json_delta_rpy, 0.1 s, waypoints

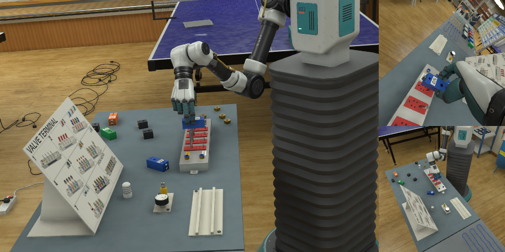R 504 -166 141, 1 1 -100, 71 71 1, 24, tips 15 27 124, 25 65 125, 7 66 125, -10 43 56, -22 41 51. Base. Camera 1618 1171 795, -59 -72 -36, -75 66 -9

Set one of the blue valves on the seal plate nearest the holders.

{"arm": {"position": {"x": 2.8, "y": -0.1, "z": -10.6}, "rotation": {"roll": 0.1, "pitch": 0.1, "yaw": -2.5}, "grip": 0.10, "thumb": {"thumb_x": 4.4, "thumb_y": 35.0, "thumb_z": -14.1}, "index": {"index_x": -3.5, "index_y": -18.0, "index_z": -5.9}, "middle": {"middle_x": -2.2, "middle_y": -17.6, "middle_z": -7.1}, "ring": {"ring_x": -0.2, "ring_y": -0.6, "ring_z": 0.2}, "little": {"little_x": 0.7, "little_y": -0.8, "little_z": 0.5}}, "base": {"forward": 0.0, "left": 0.1, "turn_left": 0.0}}
